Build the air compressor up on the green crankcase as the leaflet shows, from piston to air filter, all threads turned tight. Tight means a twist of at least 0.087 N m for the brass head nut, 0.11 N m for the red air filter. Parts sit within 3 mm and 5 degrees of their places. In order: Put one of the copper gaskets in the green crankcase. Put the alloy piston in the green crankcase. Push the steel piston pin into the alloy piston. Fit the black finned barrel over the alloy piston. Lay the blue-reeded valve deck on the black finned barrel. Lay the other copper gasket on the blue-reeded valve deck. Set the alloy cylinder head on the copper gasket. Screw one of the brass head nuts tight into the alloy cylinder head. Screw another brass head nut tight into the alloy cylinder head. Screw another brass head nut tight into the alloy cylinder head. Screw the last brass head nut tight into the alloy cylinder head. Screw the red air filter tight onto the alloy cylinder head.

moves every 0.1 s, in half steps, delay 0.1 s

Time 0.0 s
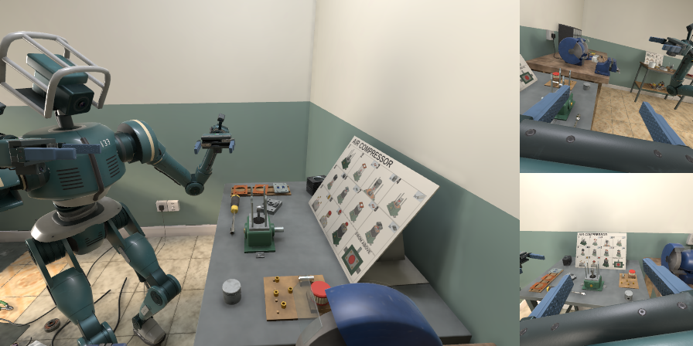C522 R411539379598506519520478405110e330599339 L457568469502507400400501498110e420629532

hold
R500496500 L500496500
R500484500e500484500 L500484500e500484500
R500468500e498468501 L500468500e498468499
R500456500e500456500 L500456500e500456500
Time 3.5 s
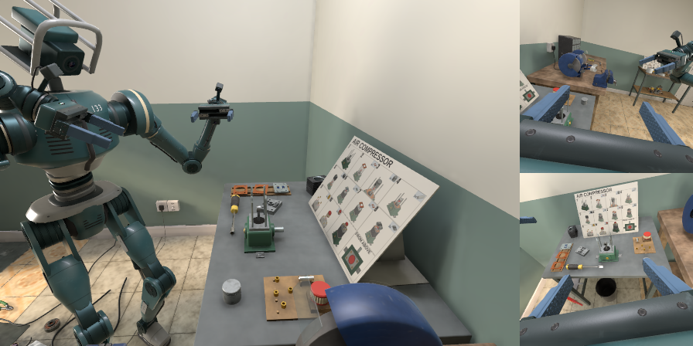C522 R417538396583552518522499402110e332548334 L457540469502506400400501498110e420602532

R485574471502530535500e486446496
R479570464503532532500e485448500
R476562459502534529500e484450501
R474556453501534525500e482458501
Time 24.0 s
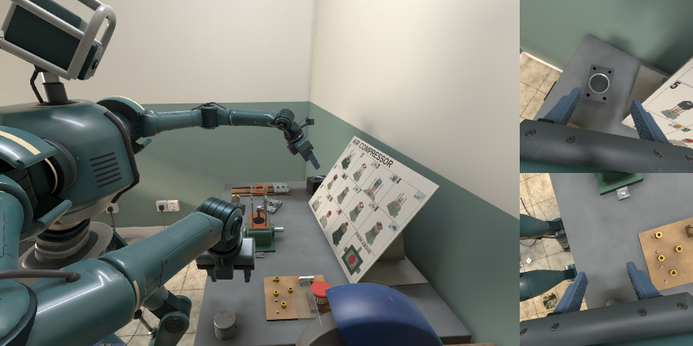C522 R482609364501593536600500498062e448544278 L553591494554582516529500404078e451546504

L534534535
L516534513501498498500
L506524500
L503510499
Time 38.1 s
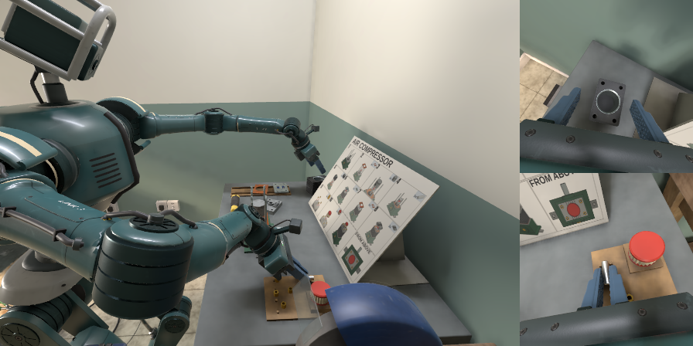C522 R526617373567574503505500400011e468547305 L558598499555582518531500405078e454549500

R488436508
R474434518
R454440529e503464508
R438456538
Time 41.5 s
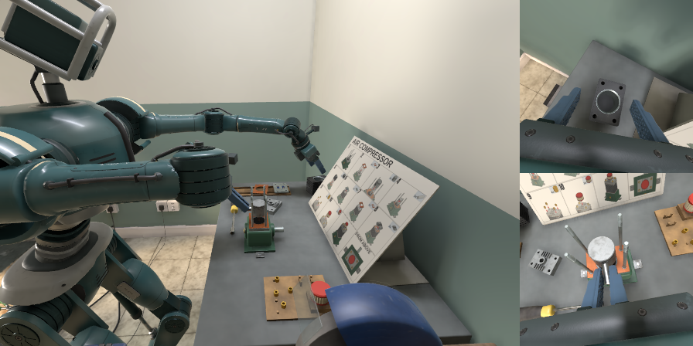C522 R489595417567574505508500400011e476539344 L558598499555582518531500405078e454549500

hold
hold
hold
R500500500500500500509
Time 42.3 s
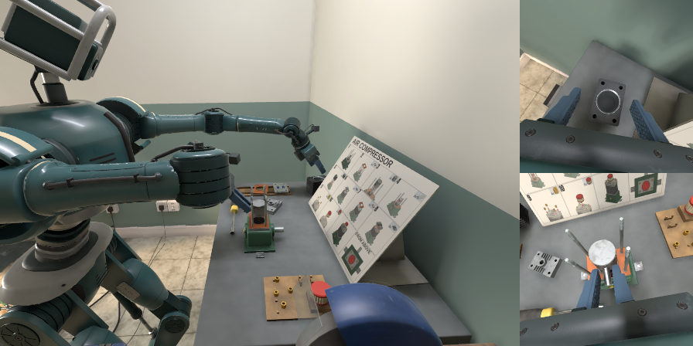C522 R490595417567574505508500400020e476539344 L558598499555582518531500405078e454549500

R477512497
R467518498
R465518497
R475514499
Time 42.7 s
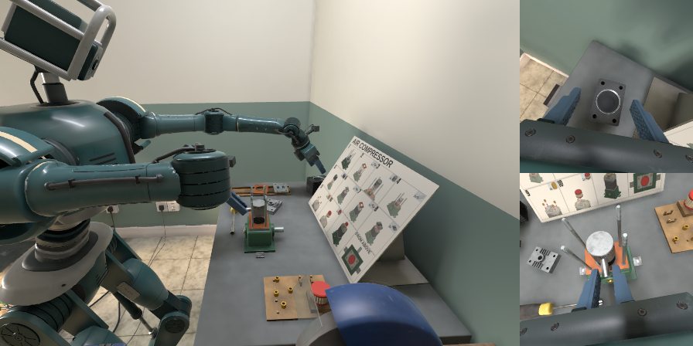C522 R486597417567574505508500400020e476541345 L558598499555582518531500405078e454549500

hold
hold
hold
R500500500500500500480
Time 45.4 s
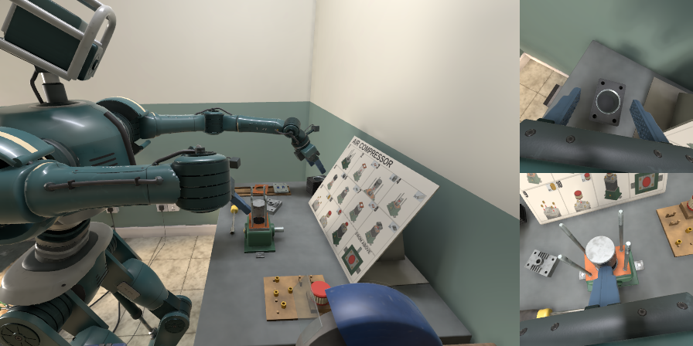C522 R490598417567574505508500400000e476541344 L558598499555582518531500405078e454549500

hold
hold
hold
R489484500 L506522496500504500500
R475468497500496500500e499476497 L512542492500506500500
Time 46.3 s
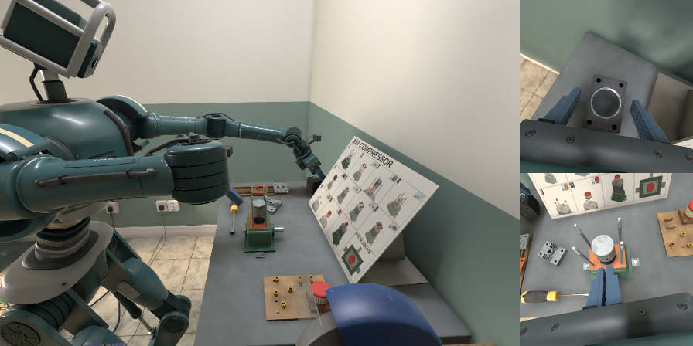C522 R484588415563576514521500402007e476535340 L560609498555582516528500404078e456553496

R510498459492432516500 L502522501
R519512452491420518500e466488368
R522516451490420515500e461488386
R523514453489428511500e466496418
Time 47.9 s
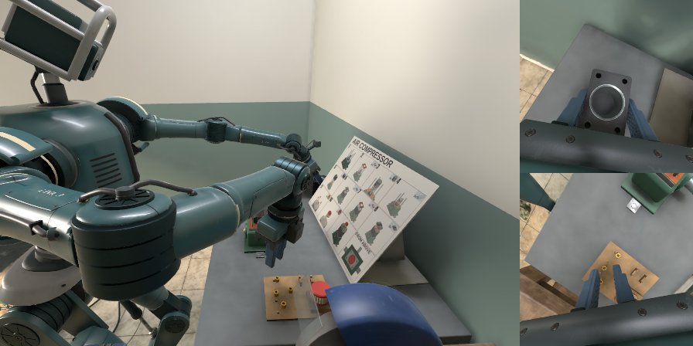C522 R507601366490599508554499584022e467538302 L560613498555582515527500404058e456556495

R537528444492426482500
R525534463496446488500
R514536480498470493500
R505530493500488496500
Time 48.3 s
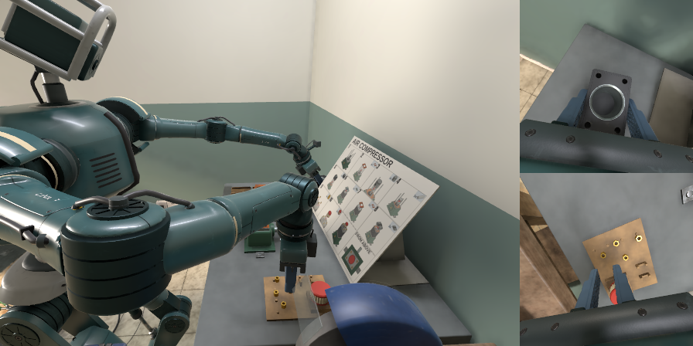C522 R514607356499600500508500600022e466539300 L560613498555582515527500404058e456556495

hold
R500504500
R500500500
hold
L498488499
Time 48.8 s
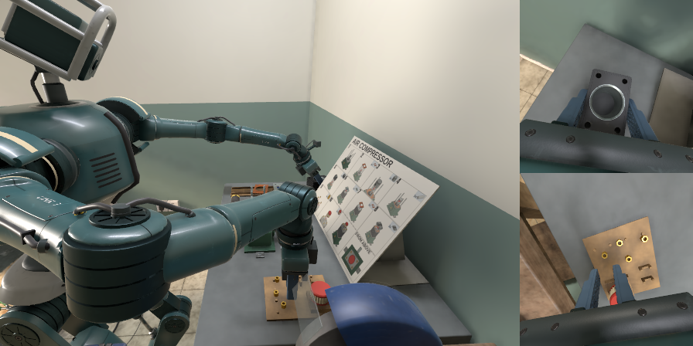C522 R514610355500600500506500600022e466541299 L560613497555582515527500404058e456556495

L498468499
L495444496500504500500
L488428487501512498500
L471430480501520498500
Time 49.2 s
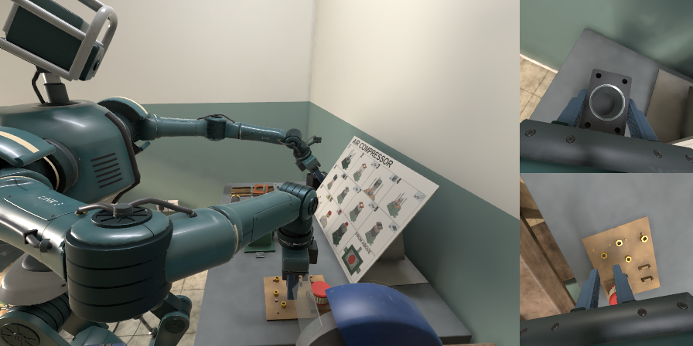C522 R515610355500600500506500600022e466541299 L559605496555583513523500403058e454552498

L458450470499530497500
L450464468499536497500
L447472464500538500500
L448472462500538500500
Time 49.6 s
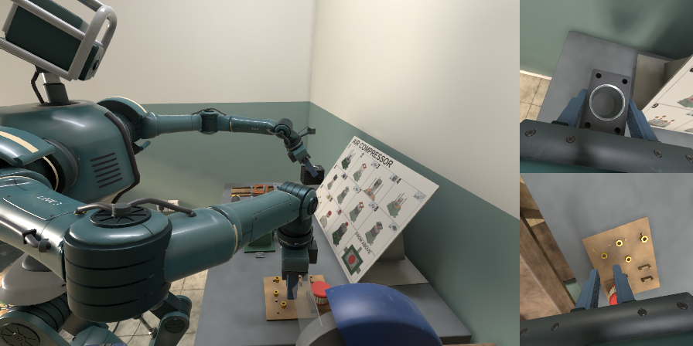C522 R514610356500600500506500600022e466541299 L551598491557582502503500400058e447550507

L446472462499538497500
L446472463499538497500
L447472464501538498500
L448472462500540500500
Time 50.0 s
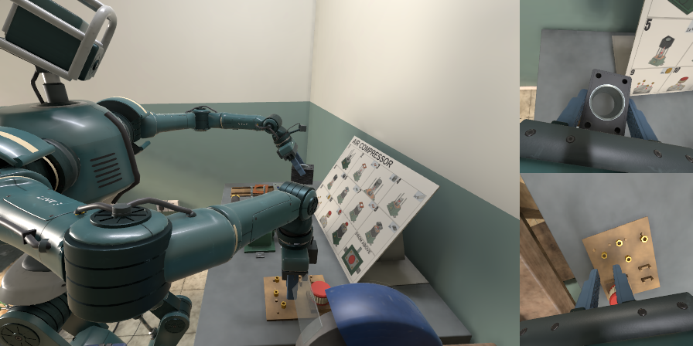C522 R514610356500600500506500600022e466541299 L539594484555582486475500403058e438549514

L447472460498540499500
L447468460498538499500
L449468460499538497500
L452468459499538497500
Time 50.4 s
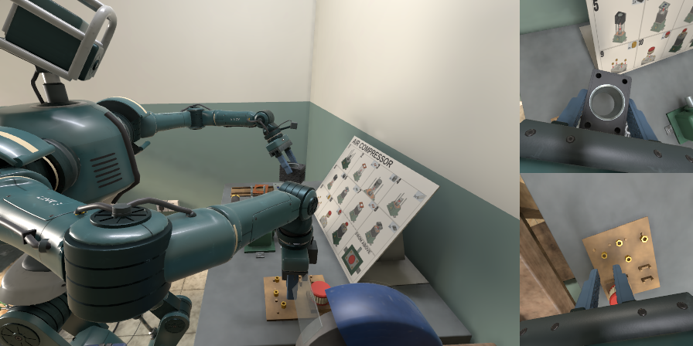C522 R514610355500600500506500600022e466541299 L528589475548583471449500414058e432548519

L452468459498538499500
L450466457498540499500
L452466457498538499500
L454466458498538499500e497486503
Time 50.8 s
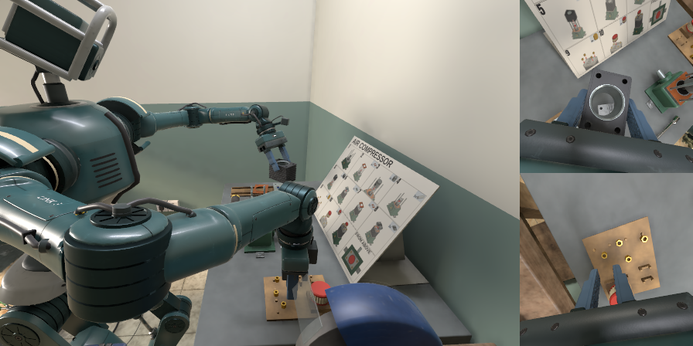C522 R514610355500600500506500600022e466541299 L518584467538582458427500432058e429547521

L455466456498538499500
L455464456499538497500
L456464455501538498500
L459464456500538500500
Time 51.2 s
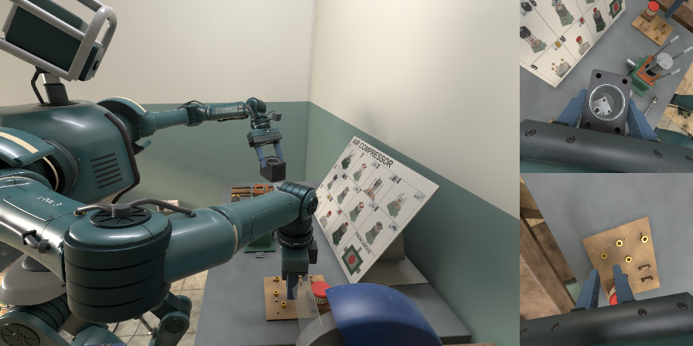C522 R514610355500600500506500600022e466541299 L508578458526582449411500455058e429545521

L460464454497538501500
L461464457498538499500
L461464457498536499500
L467468463498530499500
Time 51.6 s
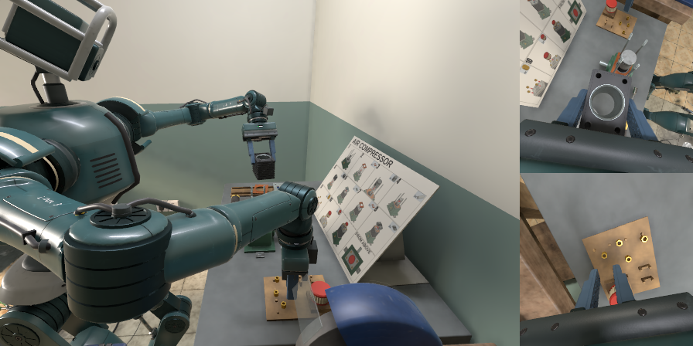C522 R514610355500600500506500600022e466541299 L499571447508582444401500485058e433544518

L477476472498522499500
L487484484500514500500
hold
L498492499
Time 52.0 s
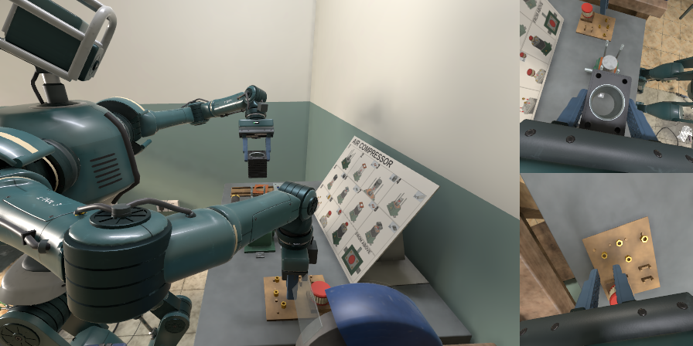C522 R514610355500600500506500600022e466541299 L496568443502582443400500497058e436543517

L499494502498500499500
hold
hold
L500492478
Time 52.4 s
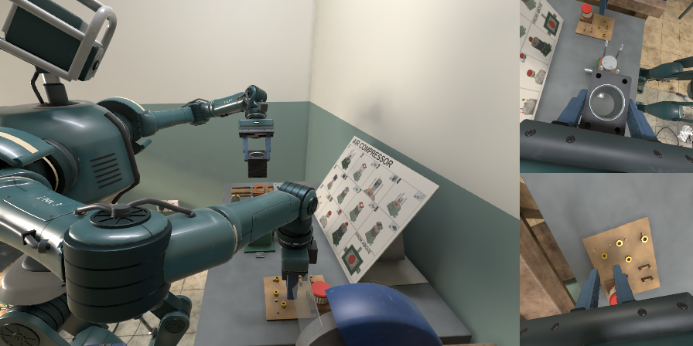C522 R514610355500600500506500600022e466541299 L496568443502582443400500497058e436544517

L499492452
L501490427
L501490416
L502490413498500499500
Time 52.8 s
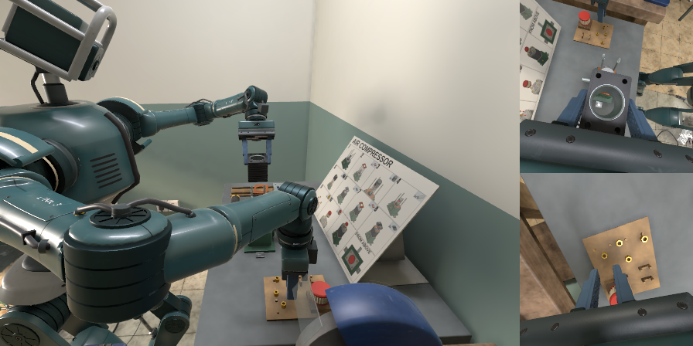C522 R514610355500600500506500600022e466541299 L496568430502582443400500497058e443543511

L502492419e543490461
L501494438e531490469
L500496461e518496481
L500504485e507502492
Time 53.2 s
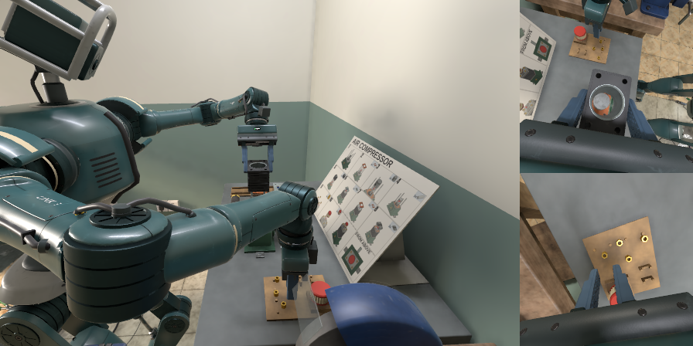C522 R514610355500600500506500600022e466541299 L496568416502582443400500497058e450542504

L500510496e500504500
L497512501
L497512501
L499522502
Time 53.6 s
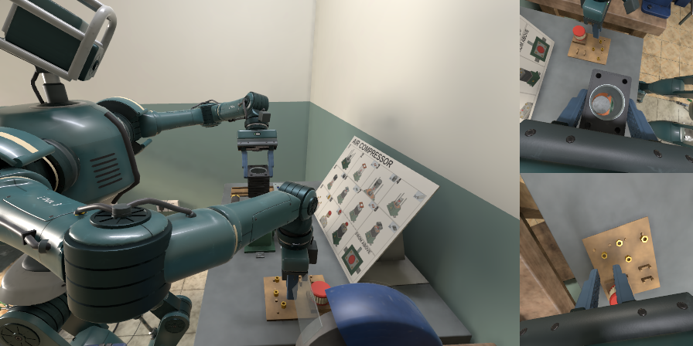C522 R514610355500600500506500600022e466541299 L496571415502582443400500497058e450544504

L499532502
L499540502
L497542501
L499544502
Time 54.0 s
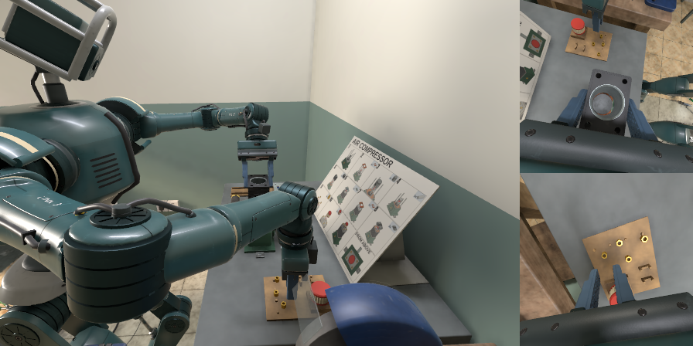C522 R514610355500600500506500600022e466541299 L496581415502582443400500497058e449548505

L497544501
L499544502
L497540501
L499532502
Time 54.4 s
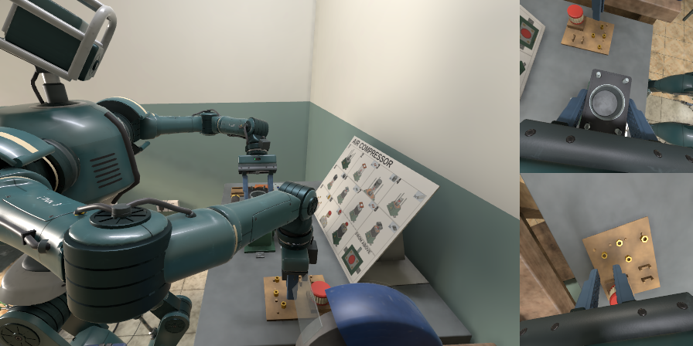C522 R514610355500600500506500600022e466541299 L496591415502582443400500497058e448553505

L497520501
L499508502
hold
hold
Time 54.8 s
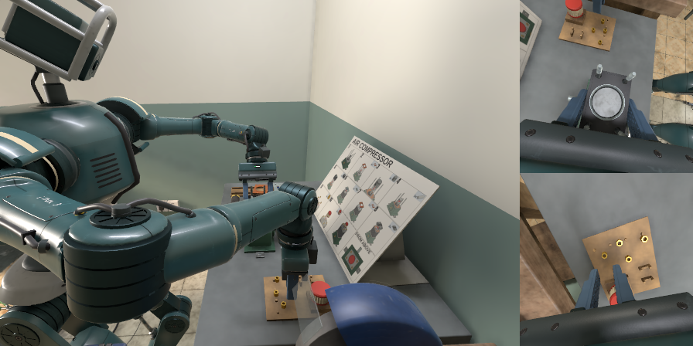C522 R514610355500600500506500600022e466541299 L496595415502582442400500497058e448554505

hold
L498500499500500500514
hold
hold
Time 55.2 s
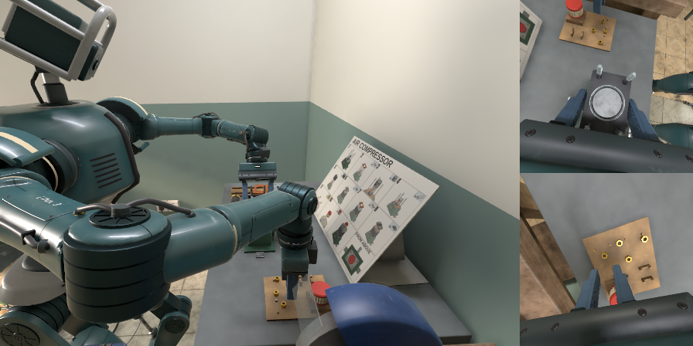C522 R514610355500600500506500600022e466541299 L496594415502582442400500497066e448554505

hold
L499500502
L499482508
L500462515
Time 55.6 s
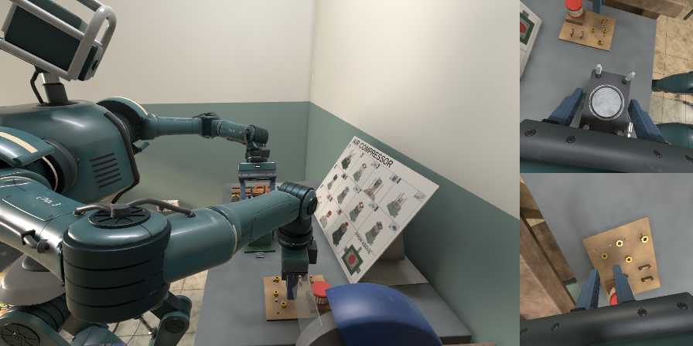C522 R514610355500600500506500600022e466541299 L496593416502582443400500497072e448553506

L500442528500496500500
L498436538500490500532
L498454559502478501500e461470538
L500482577502466501500
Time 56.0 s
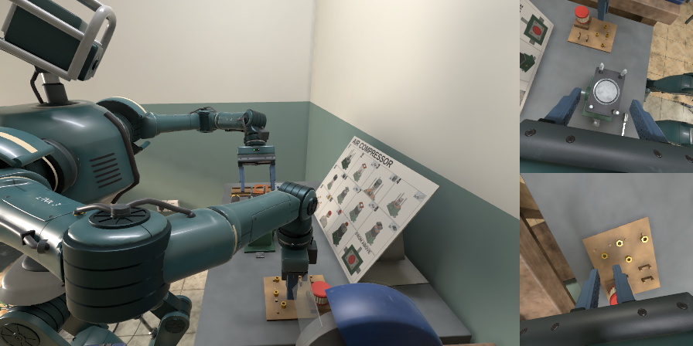C522 R514610355500600500506500600022e466541299 L496582422505582443400500491082e445550509

L500508592502454501500
L499524601502448501500
L502530604504444501500
L506530604504444501500
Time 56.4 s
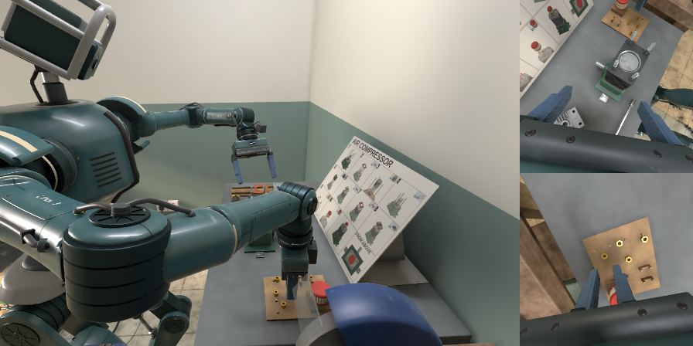C522 R514610355500600500506500600022e466541299 L496585445526583451412500453104e426547522

L515530603504444501500
L522528601503444503500
L531528601503444503500
L538528601501444503500
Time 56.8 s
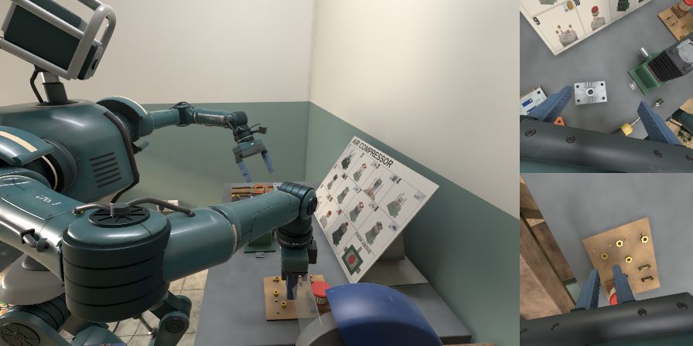C522 R514610355500600500506500600022e466541299 L501591467542585467439500421104e415547526

L543528599501444503500
L550526597504444501500
L551524595504444501500e517498496
L549526593501446503500
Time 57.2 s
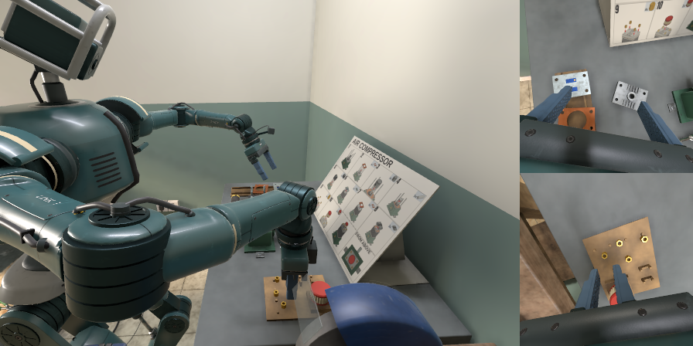C522 R514610355500600500506500600022e466541299 L511598488550586488476500403104e415547526

L542530579501454503500
L530538559501466503500
L519538533502480501500
L507532514
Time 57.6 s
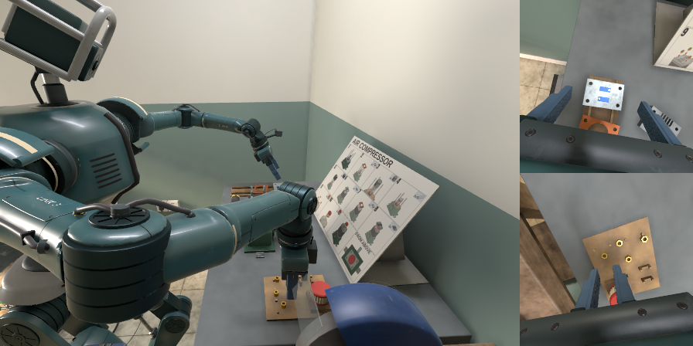C522 R514610355500600500506500600022e466541299 L518604501550587500501500400104e419548525

L501520503501498498500
hold
hold
hold
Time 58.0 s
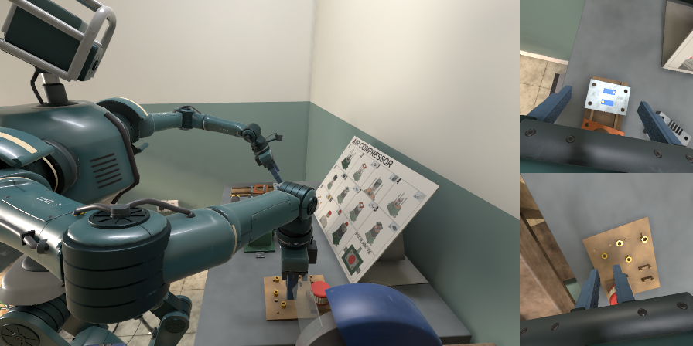C522 R514610355500600500506500600022e466541299 L518607502550586501503500400104e420550524

L506512496
L511528494
L514542491
L514544491
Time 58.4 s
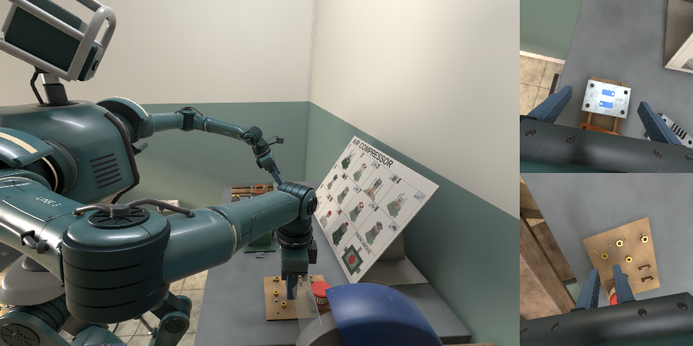C522 R514610355500600500506500600022e466541299 L520612500550586501503500400104e422552523

L509538493
L505528498
L502516501
hold
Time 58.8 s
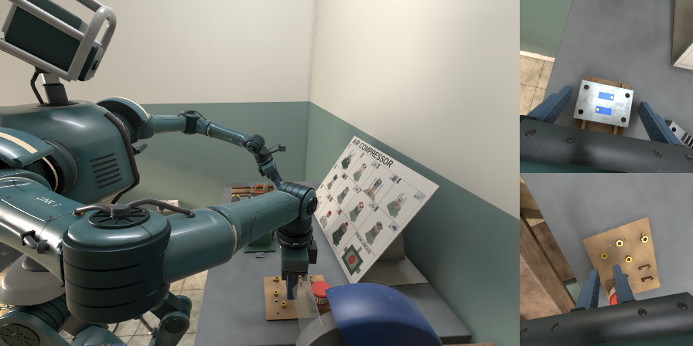C522 R514610355500600500506500600022e466541299 L522619500550586501503500400104e424554522

hold
L498498499500498500473
hold
L500500500
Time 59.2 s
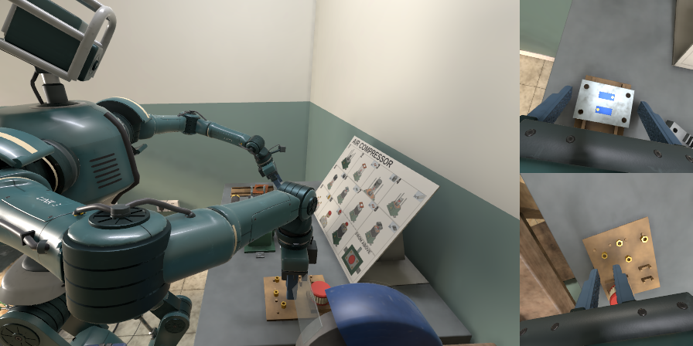C522 R514610355500600500506500600022e466541299 L521619500550586502504500400094e424554522

hold
hold
hold
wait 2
L501478498
